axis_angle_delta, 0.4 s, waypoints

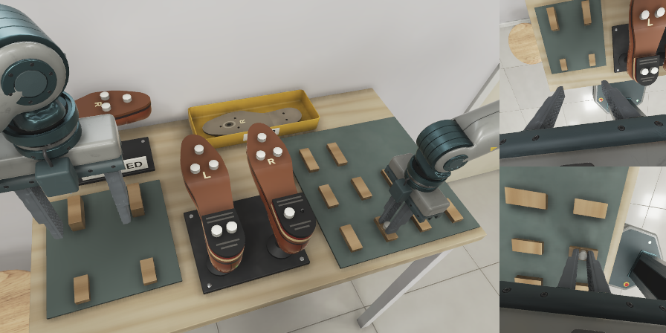R 442 -149 33, 0 0 -100, -98 -17 0, 17. L 362 414 276, 0 0 -100, 17 -99 0, 77. Base. Camera 77 268 736, 61 -14 -78, -14 -99 7

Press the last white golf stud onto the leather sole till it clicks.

right position: 0.0 0.6 2.7; rotation: 1.00 -0.02 0.07 0.2; gripper: 0.0
left position: 0.0 0.0 0.0; rotation: 0.99 0.17 -0.04 0.1
base: 0.0 0.0 0.0
